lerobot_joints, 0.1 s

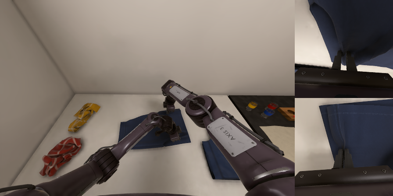R joints 76 -3 -130 17 -61 31 29, 637 -162 822, 0 0 -100, -100 -8 0, 4. L joints 30 -9 -45 62 -54 -48 15, 440 -205 819, 4 -50 -86, 100 8 1, 11. Torso joints 790. Base. Head 0 46. Camera 135 0 1503, 70 0 -72, 0 -100 0
{"right_j1.pos": 75.8, "right_j2.pos": -3.2, "right_j3.pos": -130.4, "right_j4.pos": 17.1, "right_j5.pos": -60.8, "right_j6.pos": 31.0, "right_j7.pos": 29.4, "right_grip.pos": 3, "left_j1.pos": 29.6, "left_j2.pos": -8.9, "left_j3.pos": -45.1, "left_j4.pos": 61.6, "left_j5.pos": -53.8, "left_j6.pos": -48.1, "left_j7.pos": 14.7, "left_grip.pos": 10, "t1.pos": 790.4, "forward.pos": 0.0, "left.pos": 0.0, "turn_left.pos": 0.0, "pan.pos": 0.1, "tilt.pos": 45.8}

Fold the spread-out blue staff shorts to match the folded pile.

{"right_j1.pos": 75.2, "right_j2.pos": -3.6, "right_j3.pos": -131.7, "right_j4.pos": 16.3, "right_j5.pos": -59.9, "right_j6.pos": 32.0, "right_j7.pos": 30.0, "right_grip.pos": 4, "left_j1.pos": 29.8, "left_j2.pos": -9.1, "left_j3.pos": -45.0, "left_j4.pos": 60.8, "left_j5.pos": -53.9, "left_j6.pos": -48.1, "left_j7.pos": 14.7, "left_grip.pos": 9, "t1.pos": 789.9, "forward.pos": -0.1, "left.pos": 0.0, "turn_left.pos": 0.0, "pan.pos": 0.1, "tilt.pos": 45.9}
